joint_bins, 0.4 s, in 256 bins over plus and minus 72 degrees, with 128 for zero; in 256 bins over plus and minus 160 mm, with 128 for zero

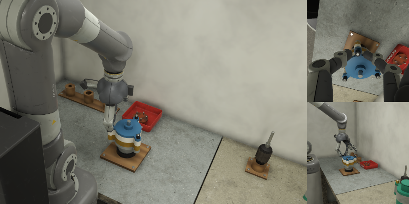R joints -6 -11 -7 137 -18 63 -37, 370 -5 152, 0 0 -100, 94 34 0, 25, tips 0 -25 176, 30 125 157, 0 23 178, -30 125 157. Torso joints 655. Camera -376 -415 853, 77 28 -58, 41 -90 11

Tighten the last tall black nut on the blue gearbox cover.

120 128 121 128 126 129 55 41 128 128 128 128 128 128 128 128 128 128 128 128 128
